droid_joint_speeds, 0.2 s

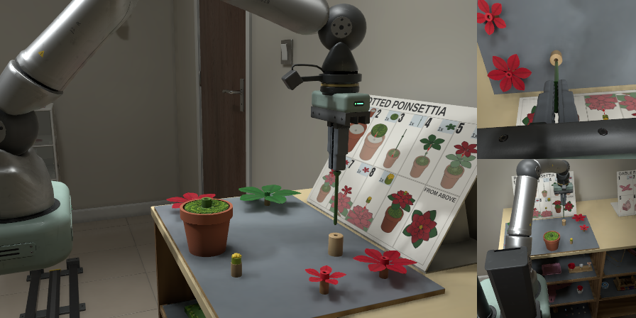R joints 17 38 -16 77 11 66 -34, 581 -271 998, 0 0 -100, 0 100 0, 4. Torso joints 505. Base. Camera 154 -940 1178, 34 92 -22, 94 -35 -1

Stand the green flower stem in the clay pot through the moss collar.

[-0.08, -0.44, -0.04, 0.34, -0.09, 0.09, 0.02, 0.95, 0.000, 0.000, 0.000, 0.00]
